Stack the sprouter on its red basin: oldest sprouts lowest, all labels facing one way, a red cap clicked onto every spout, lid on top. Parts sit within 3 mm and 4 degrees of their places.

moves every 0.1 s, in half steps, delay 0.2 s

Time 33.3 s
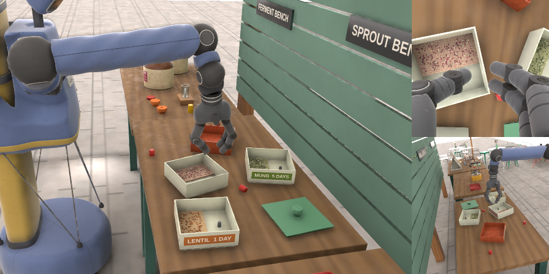C526 R509644535509597521596486524027t500475677i515524678m485524679e395568493

R391500578488500503500e433384548
R388502577e423390550
R390506577e432438526
R392512576e444488497
R401518570
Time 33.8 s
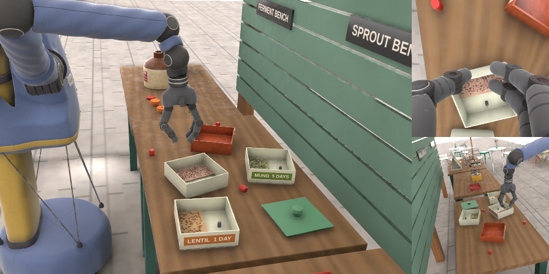C526 R483645553509600501597492525027t500475677i515524678m485524679e379539504

R416516562
R436510550
R455506537
R474502522
R490500510
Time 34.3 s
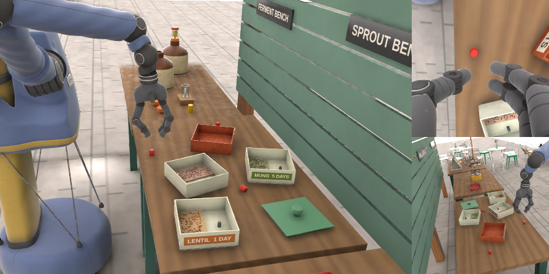C526 R459649570509600501597491525027t500475677i515524678m485524679e368538503

R497498503
hold
hold
R498516502500502500500
R498538502
